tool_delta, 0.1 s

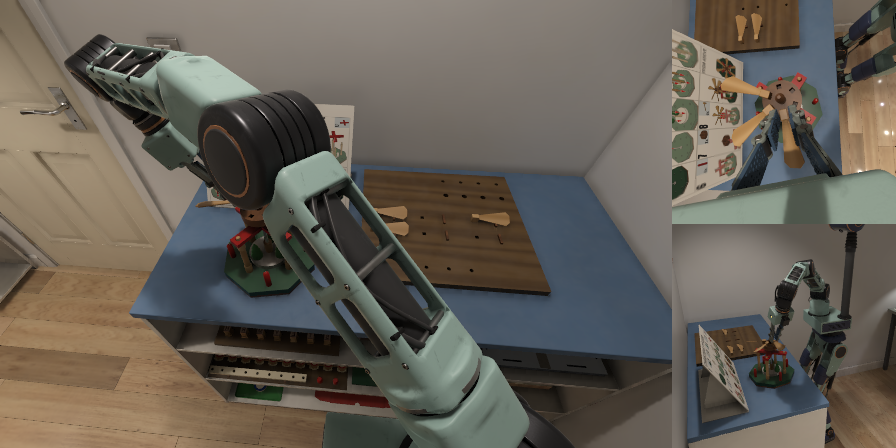R -208 441 483, 45 89 4, 13 -2 -99, 18. Base. Head 5 48. Camera 680, 0 74 67, 100 0 0

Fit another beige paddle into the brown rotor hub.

R508500495500500500500 B500500500 E500500
